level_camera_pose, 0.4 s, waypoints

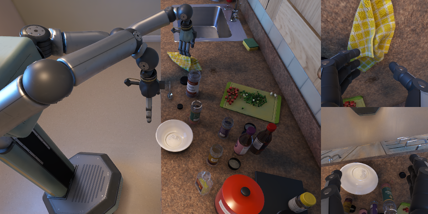R -53 665 550, 0 100 0, 8 0 100, 126, tips 0 -75 145, 23 74 147, 0 74 147, -23 74 147. L 150 728 1008, 17 98 8, 55 -16 82, 56, tips 0 38 145, 23 -36 147, 0 -36 147, -23 -36 147. Camera 828, -2 78 63, 100 2 0
R487666387500600500508500600126t500500500i500500500m500500500r500500500 L538682502517598508555484582056t500500500i500500500m500500500r500500500

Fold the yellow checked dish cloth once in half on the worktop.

L538682502518598509557482580056
